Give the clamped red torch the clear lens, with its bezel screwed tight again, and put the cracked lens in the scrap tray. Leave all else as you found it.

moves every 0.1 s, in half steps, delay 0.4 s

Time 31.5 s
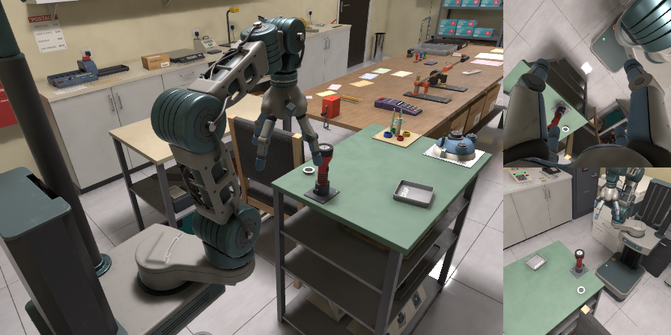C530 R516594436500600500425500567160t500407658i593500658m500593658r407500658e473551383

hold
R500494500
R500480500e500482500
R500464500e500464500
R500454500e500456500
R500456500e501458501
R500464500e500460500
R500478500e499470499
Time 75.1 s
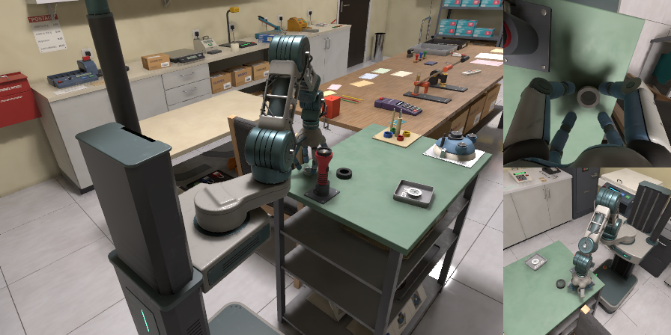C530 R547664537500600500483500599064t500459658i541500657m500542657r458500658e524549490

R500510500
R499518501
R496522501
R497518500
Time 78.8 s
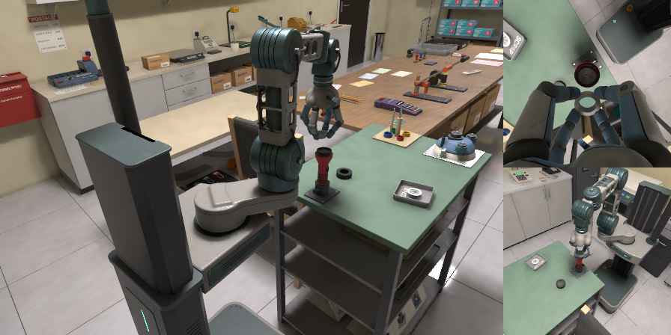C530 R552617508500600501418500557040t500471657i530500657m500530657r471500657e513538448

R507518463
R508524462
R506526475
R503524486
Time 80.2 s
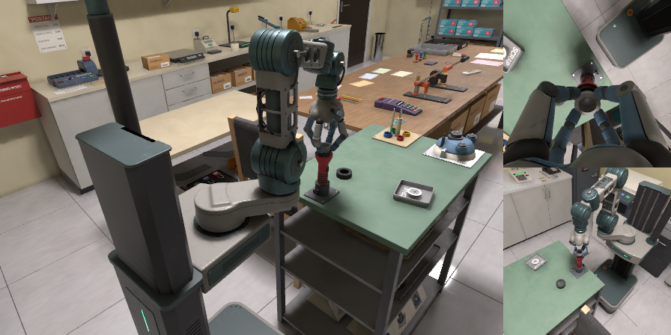C530 R553624500500600500418500558040t500471657i530500657m500530657r471500657e513538444

R500506500
R500504500
hold
hold
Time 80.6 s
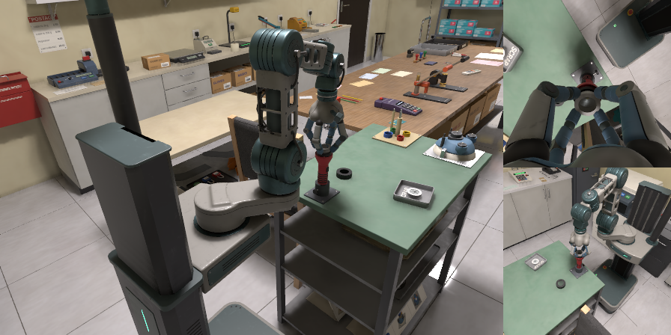C530 R553625500500600500418500558040t500471657i530500657m500530657r471500657e513538444

Rt500506498i491500497m500490497r509500497
Rt500502499i497500499m500497499r503500499
Rt500499500i501500500m500501500r499500500
Rt500497500i503500500m500503500r497500500
Rt500495500i505500500m500505500r495500500
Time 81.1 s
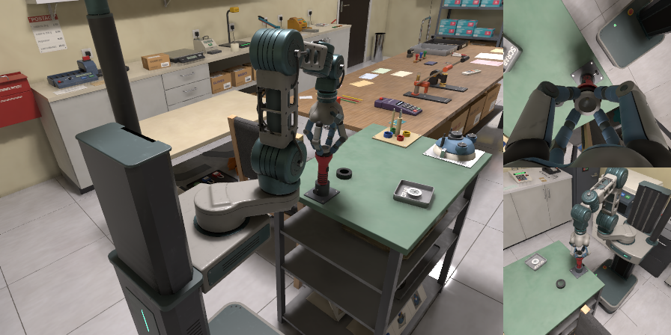C530 R553626500500600500418500558040t500471657i530500657m500530657r471500657e513538444

Rt500482500i518500500m500517500r482500500
Rt500485500i515500500m500514500r484500500
Ri510500500r489500500
Rt500497500i503500500
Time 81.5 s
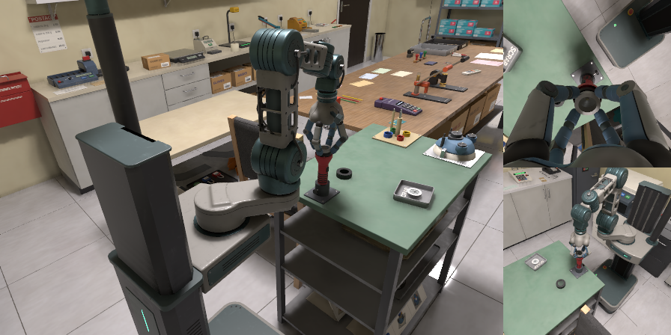C530 R553626500500600500418500558046t500468657i533500657m500533657r468500657e513538444

hold
hold
hold
R500498500
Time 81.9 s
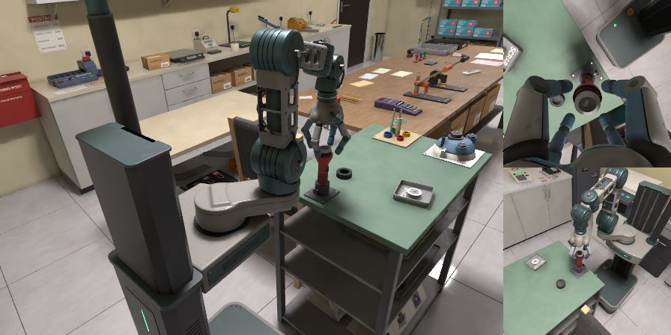C530 R553626500500600500418500558075t500453657i547500657m500547657r453500658e513538444

R500490500
R499480499
R499472499
R503466503500498500500
R515464519500488500500
R529468536499478501500
R548480556499468501500
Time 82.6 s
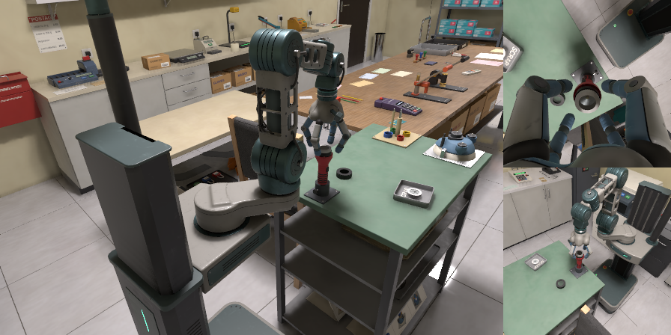C530 R553623500500600500418500558075t500453657i547500657m500547657r453500658e512538443

R563490572500460500500
R570502580501456499500
R570512580501454499500
R563536572500454497500
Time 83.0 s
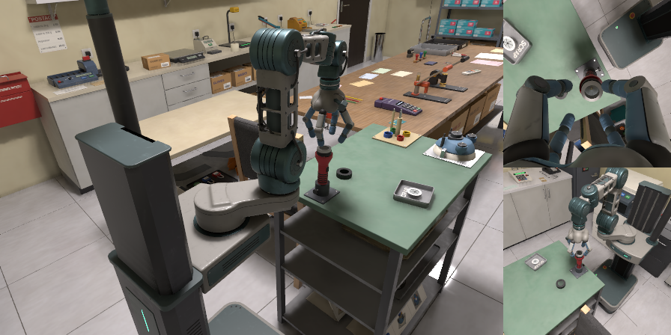C530 R557616505500600500412500548075t500453657i547500657m500547657r453500658e517538450

R555562561500456497500
R536586541501456499500
R519602520501458499500
R506608506503470497500
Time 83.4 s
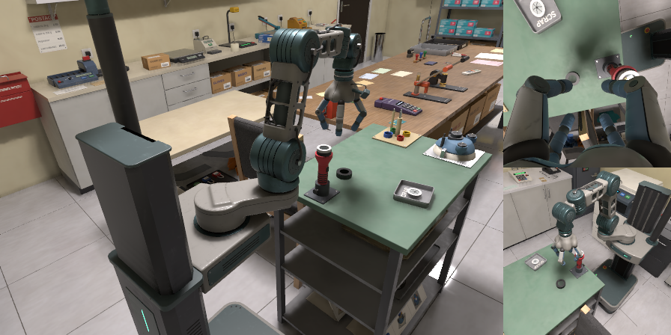C530 R572617521499600500401499517075t500453657i547500657m500547657r453500658e529544468

R501608501503484497500
R500604500
R499594499
R499574499
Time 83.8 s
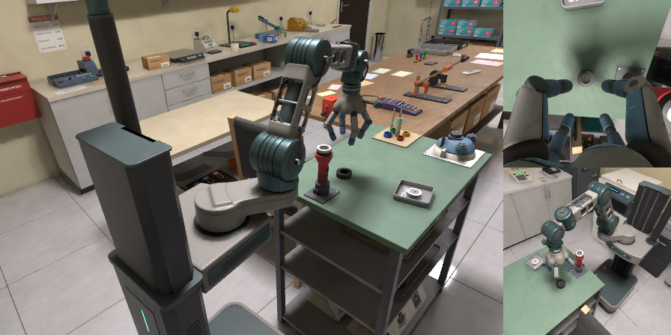C530 R579636529499600499401499486075t500453657i547500657m500547657r453500658e536550476

R500552497
R500528497
hold
R499500499500500500500
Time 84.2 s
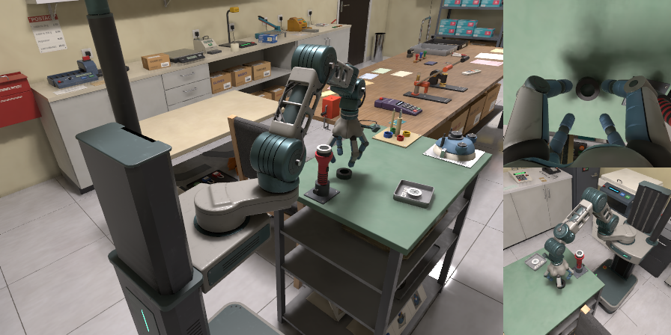C530 R579657529500600500402500482075t500453657i547500657m500547657r453500658e541556481

R500500500
hold
R500502500
R500512500
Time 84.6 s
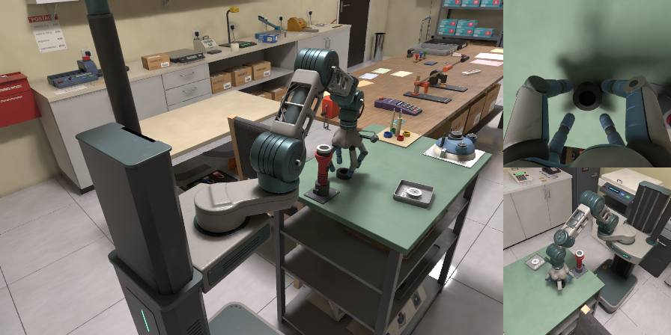C530 R579662528500600500402500482075t500453657i547500657m500547657r453500658e541557482

R500522500
R500526500
R500524500
R500514500
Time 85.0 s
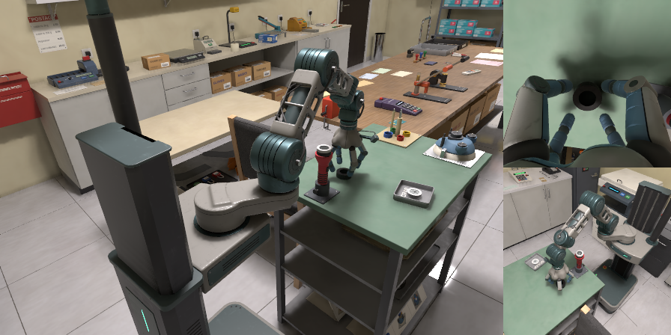C530 R579662528500600500402500482075t500453657i547500657m500547657r453500658e542557482

hold
R500500500
hold
Rt500505500i495500500m500494500r506500500
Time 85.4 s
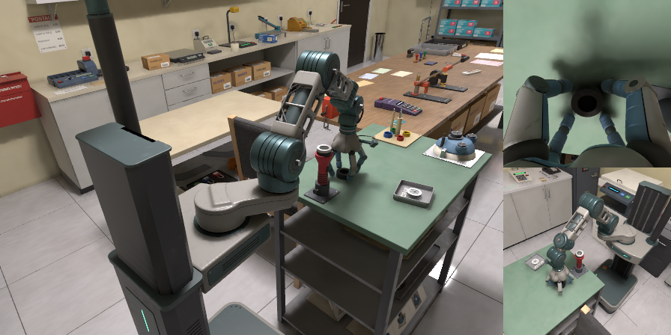C530 R579668528500600500402500482075t500453657i547500657m500547657r453500658e543559484

Rt500512500i489500500m500488500r512500500
Ri488500500r512500500
Rt500511500i489500500m500489500r511500500
Rt500503499i494500498m500494498r507500498
Rt500509496i485500494m500484494r516500493
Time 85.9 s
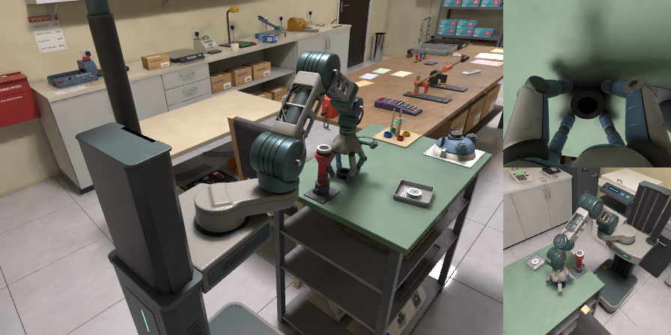C530 R579668529500600500402500482066t500458657i543500657m500543657r458500658e543559484

Rt500516493i475500489m500474489r526500488
Rt500517493i474500489m500474489r527500488
R500498500t500516494r526500489
R500490500m500474489
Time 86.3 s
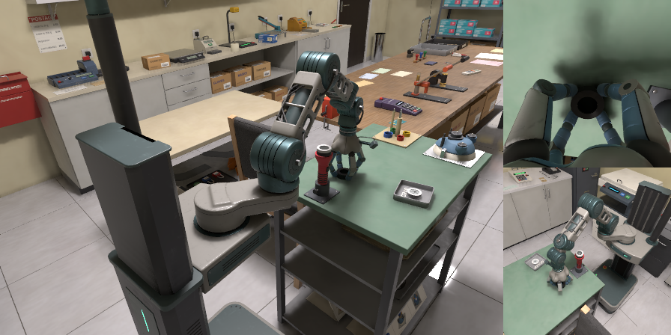C530 R579668529500600500402500482052t500464657i536500657m500536657r465500657e543559484

R500478500e498496486
R500460500
R500442500
R499424501
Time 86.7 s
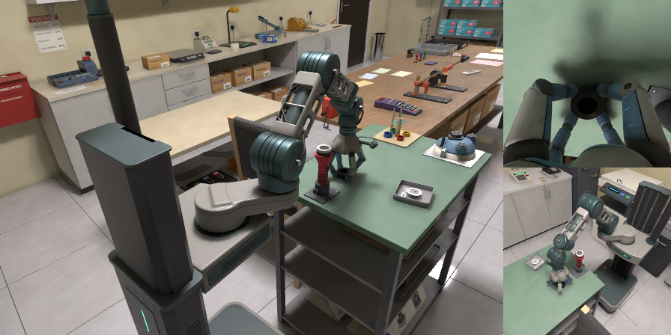C530 R579667529500600500402500482051t500465656i536500657m500536657r465500657e543559483

R500410500
R501402499
R500400500
R497398500
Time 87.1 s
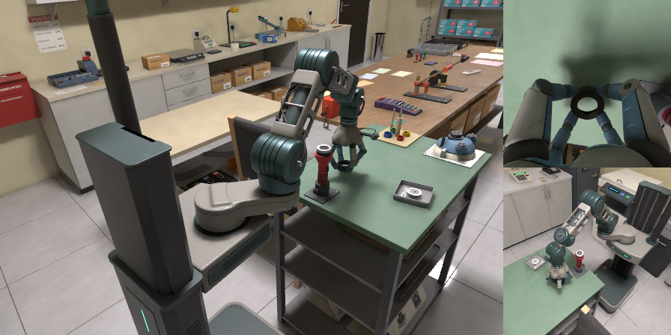C530 R579655529500600500402500482051t500465656i536500657m500536657r465500657e540555479

R494400494499498501500
R481408480499486501500
R468418464500474500500
R452442444500464500500
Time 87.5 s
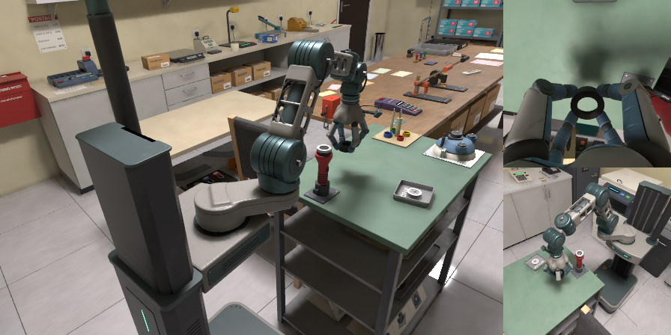C530 R579634528501600500402501482051t500465656i536500657m500536657r465500657e535549474

R440466430499456501500
R433486426499454501500
R433498426499456501500
R440508430499458501500
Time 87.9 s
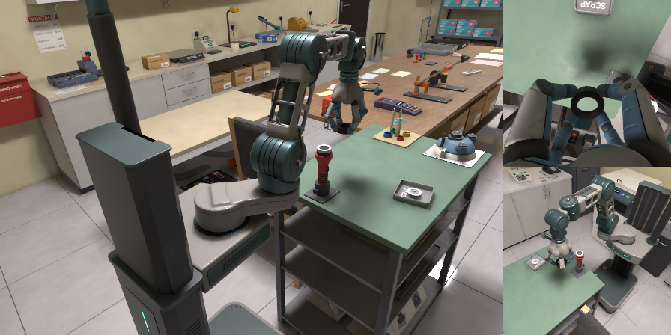C530 R573617521501600501406501465051t500465656i536500657m500536657r465500657e528543464

R449516441499464501500
R464524459499472501500
R479526478499480501500
R492516491
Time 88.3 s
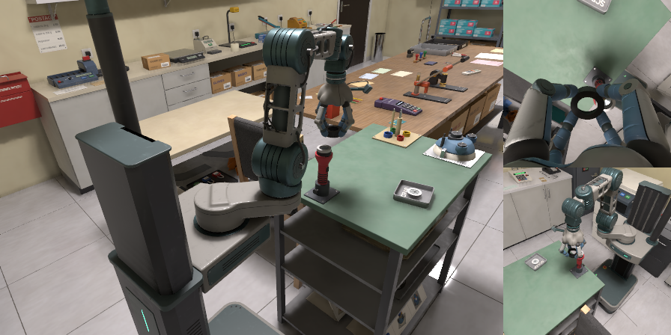C530 R559615506501600501422501437051t500465656i536500657m500536657r465500657e518538446

hold
hold
R500500500499500501500
hold
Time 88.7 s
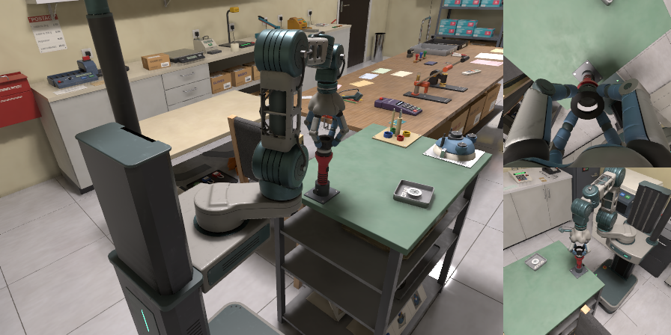C530 R553620500501600500433501426051t500465656i536500657m500536657r465500657e515538440

hold
R501506501
R501512501
R501516501
